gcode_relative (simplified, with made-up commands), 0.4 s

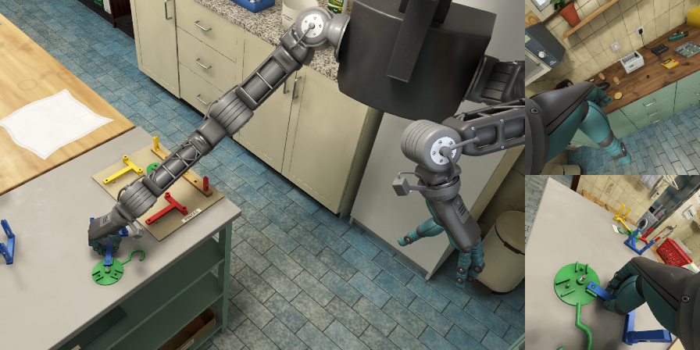R 617 -574 17, -4 -2 -100, 55 -83 0, 11, tips 16 32 125, 24 57 126, 7 58 125, -10 43 56. L 590 191 466, 5 -9 -99, -24 -97 7, 96, tips 15 12 123, 21 -106 124, 4 -106 125, -13 -107 122. Base. Camera 1172 71 1149, -65 -25 -72, -43 90 8

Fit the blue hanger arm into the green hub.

T1 G91 G1 X-4.6 Y-5.2 Z0.1 A-0.6 B0.8 C0.5 S0.0
T1 M100 (thumb) -1.6 0.4 -0.4
T1 M100 (middle) -0.3 1.0 0.7
